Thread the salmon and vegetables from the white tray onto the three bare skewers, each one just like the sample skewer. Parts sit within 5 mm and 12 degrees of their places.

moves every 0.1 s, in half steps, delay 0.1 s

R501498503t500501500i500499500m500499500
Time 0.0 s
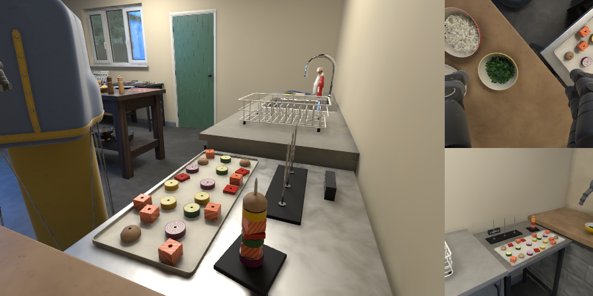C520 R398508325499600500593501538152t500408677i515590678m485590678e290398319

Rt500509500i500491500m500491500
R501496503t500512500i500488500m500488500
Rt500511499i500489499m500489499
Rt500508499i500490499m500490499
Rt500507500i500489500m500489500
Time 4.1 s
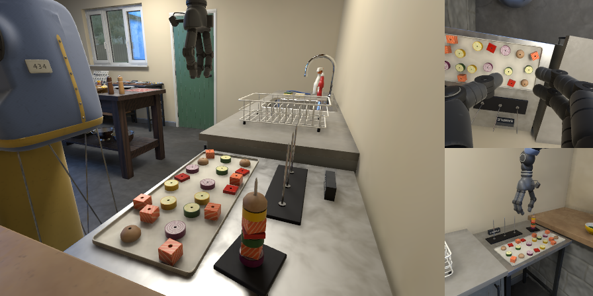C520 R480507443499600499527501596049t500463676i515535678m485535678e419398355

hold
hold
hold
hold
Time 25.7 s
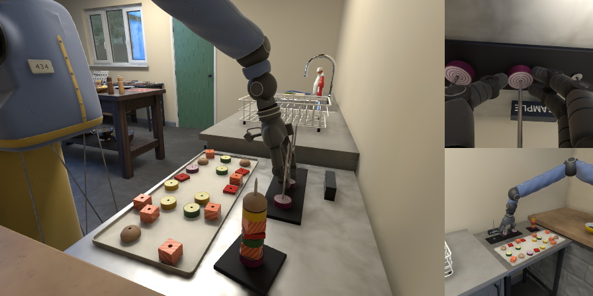C520 R545578397530595488537500593033t500472676i515528678m485526678e443447346

Rt500502500i500498500
R499496502t500500499i500499500
R499494502t500498500i500502500m500502500
Rt500497500i500503500m500503500
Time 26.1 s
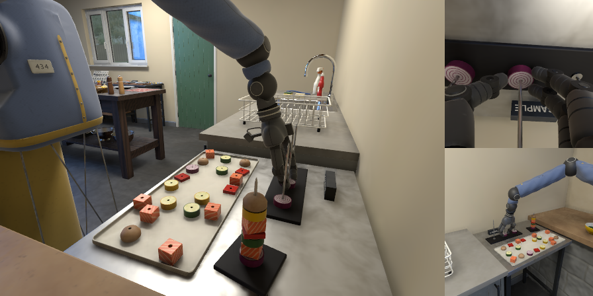C520 R545578397530595488537500593034t500471676i515529678m485526678e443447346

R497486503t500496500i500504500m500505500
R494474504t500495500i500504500m500506500
R476470513
R447478524
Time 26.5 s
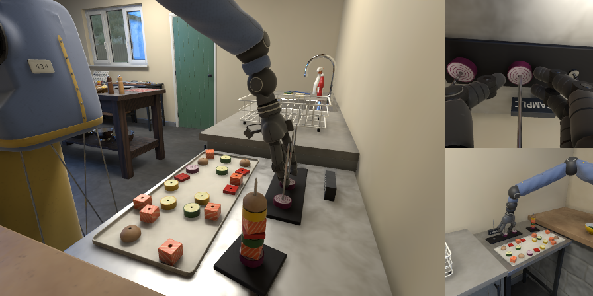C520 R543574398530594488537500593045t500466676i515533678m485533678e441445345

R422486534t500499500e485480484
R406490539499502502500e486480486
R402492542502512507500e492488493
R406492543505524510500e499496502
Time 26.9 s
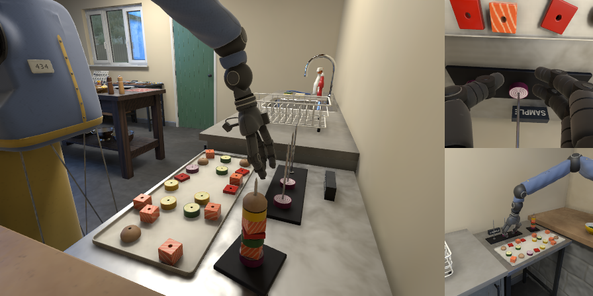C520 R524572405529595487540500592046t500465677i515534678m485534678e438440341

R409492540507532515500e502500505
R409492540509534516500e503504503
R410490538509536516500e501504498
R410490538510536514500e499508491
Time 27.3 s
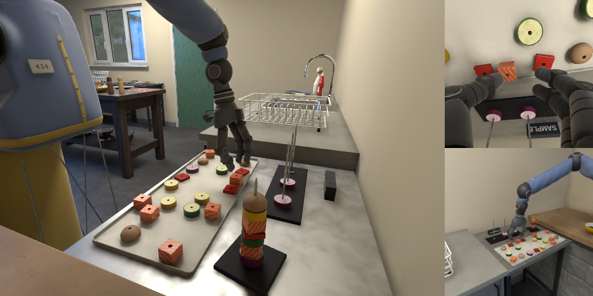C520 R505570413517598487561500579046t500465677i515534678m485534678e438439341

R408490537512536515500e495512483
R408490539512536515500e493514478
R412490539512534513500e492516476
R413490537513534511500e489518471
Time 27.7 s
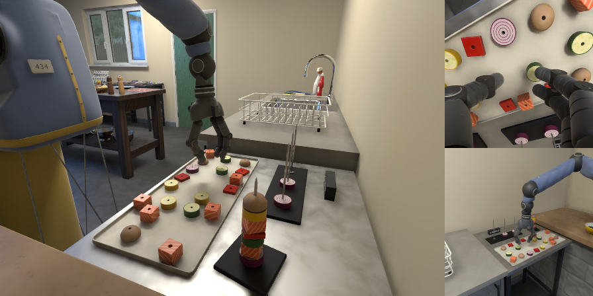C520 R487569420507599492578500563046t500465677i515534678m485534678e436440339

R427498531513530511500e490522469
R452512521512524508500
R477516511506516506500
R492510506503508503500
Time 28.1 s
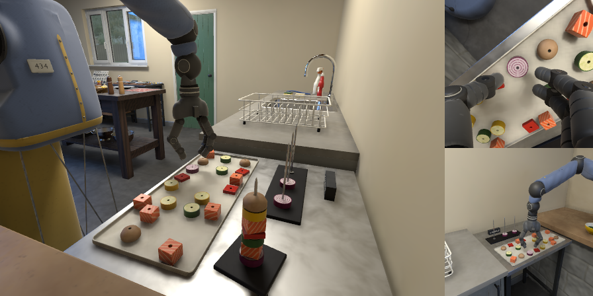C520 R474570425500600499589500546046t500465677i515534678m485534678e435445333

hold
hold
hold
R497510501
R499526502
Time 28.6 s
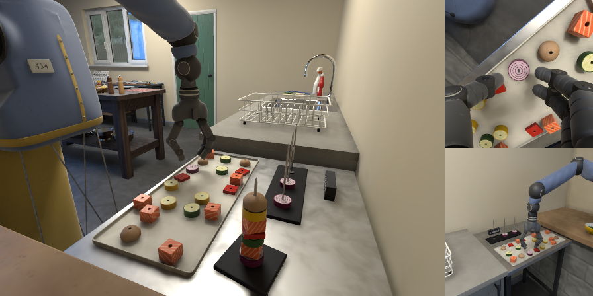C520 R474571425500600500589500545046t500465677i515534678m485534678e435446332

R499536502497500501500
R499538502
R499530504
R497522503e503516497
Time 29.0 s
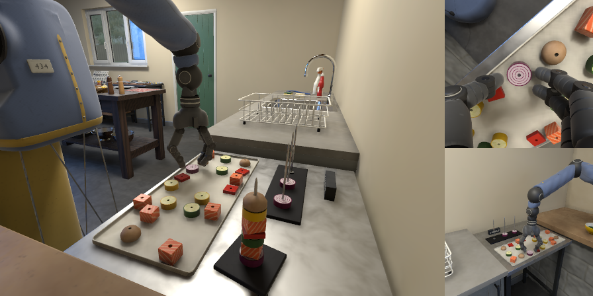C520 R474578425499600499589501545046t500465677i515534678m485534678e437450333

Re501506498
R499500502
hold
hold
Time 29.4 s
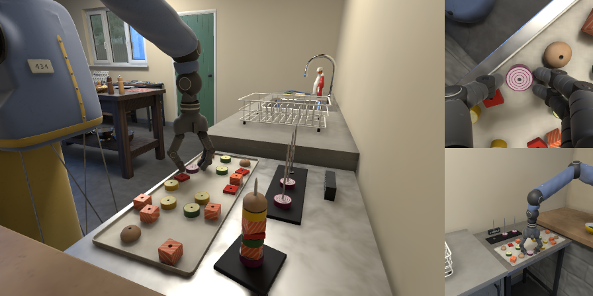C520 R474581425499600499589501545046t500465676i515534678m485534678e437452334

Rt500505500i500495500m500495500
hold
Rt500505500i500495500m500495500
Rt500505500i500495500m500495500
Rt500501500i500499500m500499500
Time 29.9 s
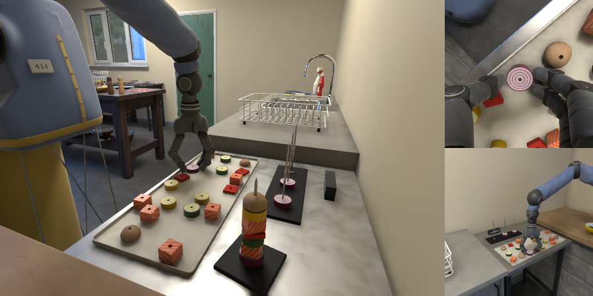C520 R474581425499600499589501545038t500469677i515530678m485529678e437452334

Rt500504499i500496499m500498499
Rt500505498m500497499
Rt500507498i500494498m500496499
R497486501
R497466501t500505499i500495499
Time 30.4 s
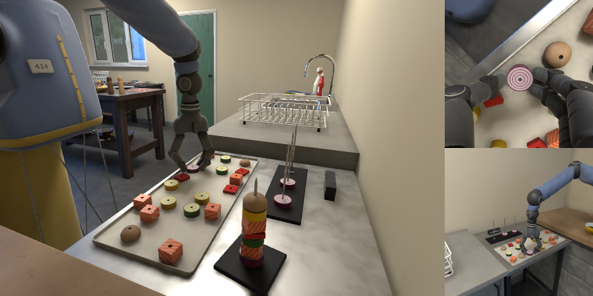C520 R474581425499600499589501545035t500471676i515529678m485527678e437452334

R506442502500494500500t500504499i500496499m500498499
R516420502500484500500e483448500
R540414500500478500500m500498500e485444507
R566428498500476500500e495456520
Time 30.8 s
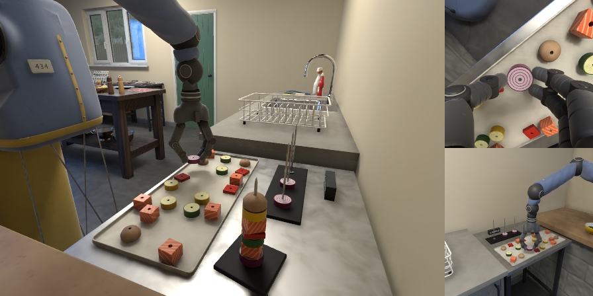C520 R477567425500600499586501552035t500471676i515529678m485527677e434441334

R588444497500476500500i500495499e505470527
R599452497500476500500t500505499m500497499e513476536
R599456495500476500500i500494499e515480541
R598456494498478499500e516482544
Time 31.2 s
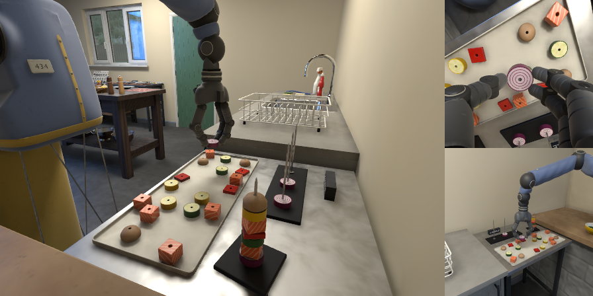C520 R493557424499600500576501564035t500471676i515529678m485527678e435436339

R597456496499478497500e519482549
R597458496499478497500i500495499e521484554
R598458494499478497500e523486561
R599456495501476498500e525488568
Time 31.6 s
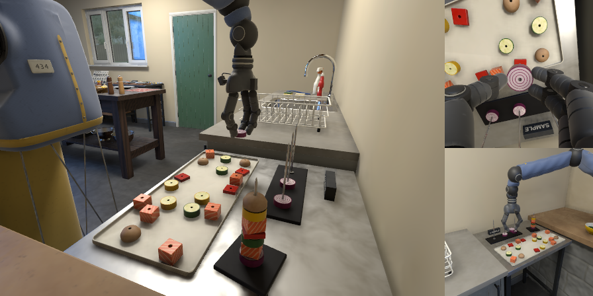C520 R518547422499600500563501578034t500471676i515529678m485526678e440430354

R598456494501476498500
R599456495499478497500
R595466496499478497500
R592478497499478497500
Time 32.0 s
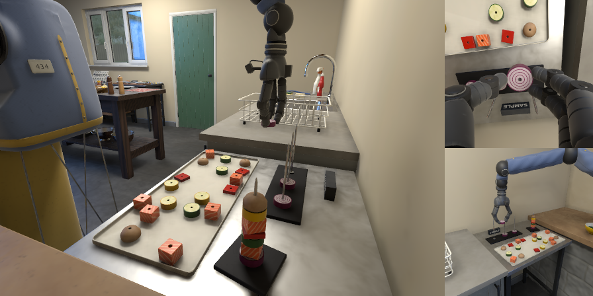C520 R537539421499600501550500587034t500471676i515529678m485526678e444429366

R579492498499482497500e533524592
R556500499499488497500
R530502500497494497500
R509500499m500498500
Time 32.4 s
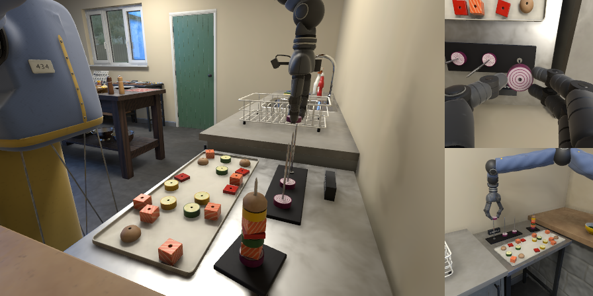C520 R555537420499600501537500593034t500471676i515529678m485526678e450432385

Rt500504499i500496499m500499500
R497498503
hold
hold
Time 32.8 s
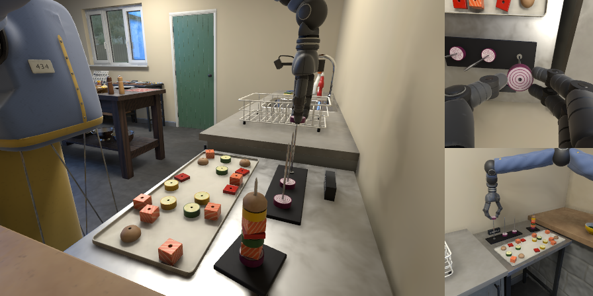C520 R556537420500600500537500593035t500471676i515529678m485527678e450432385

hold
R497500503
hold
hold
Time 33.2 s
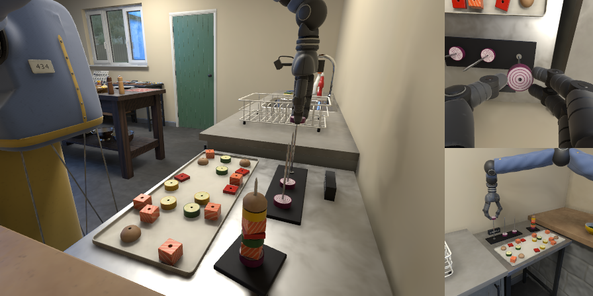C520 R556537420500600500537500593035t500471676i515529678m485527678e450433385

hold
R497506503500498500500
R497514501
R497526501
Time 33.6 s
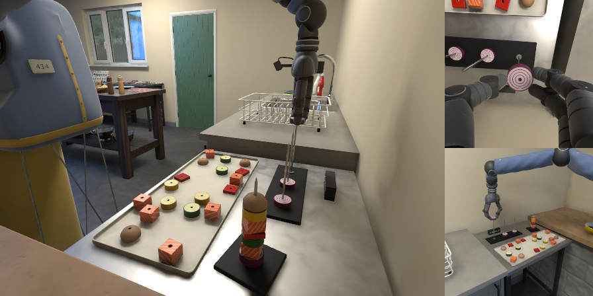C520 R556538420500600500536500593035t500471676i515529678m485527678e450433385

R497538501
R497550503496500492500
R497554503493500483500
R492556504492500476500
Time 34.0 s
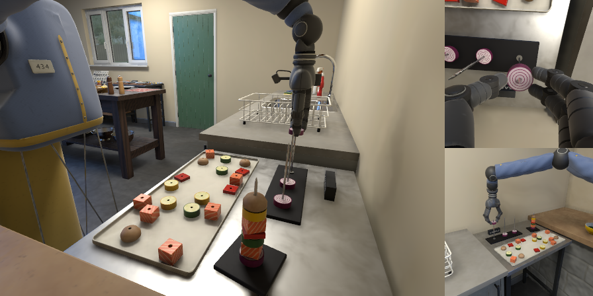C520 R556549420505600498536500593035t500471676i515529678m485527678e451438379

R490558505489500471500e492510451
R492558506488500468500t500505499i500495499
R494556506488500468500m500498499
R494560504493500478500t500506498i500494498m500497499
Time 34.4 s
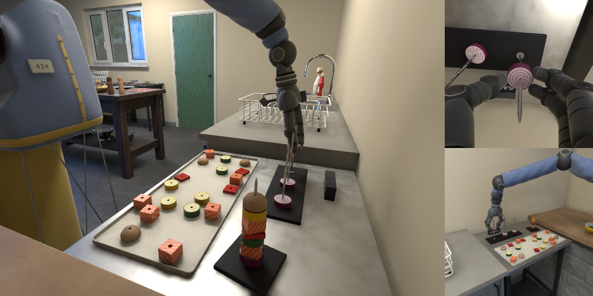C520 R555561420524597490536500593034t500471676i515529678m485527678e449438371

R497558503497500490500
R499554504
R499546504e513534507
R497532501e510524508
